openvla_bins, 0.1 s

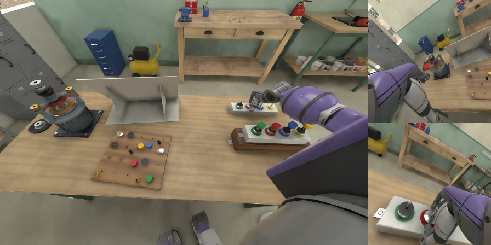R 386 -95 724, -9 58 81, 30 -76 57, 26, tips 16 19 107, 16 75 108, 7 44 73, -10 40 65. L -455 76 114, 0 60 80, 41 73 -55, 96, tips 15 12 123, 21 -106 124, 4 -106 125, -12 -107 122. Base. Head -24 53. Camera 566, 0 -60 -80

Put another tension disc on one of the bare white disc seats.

128 125 124 128 128 128 70 128 128 128 128 128 128 128 128 128 128 128 128 128 128 128 128 128 128 255 128 128 128 128 128 128 128 128 128 128 128 128 128 128 128 128 128
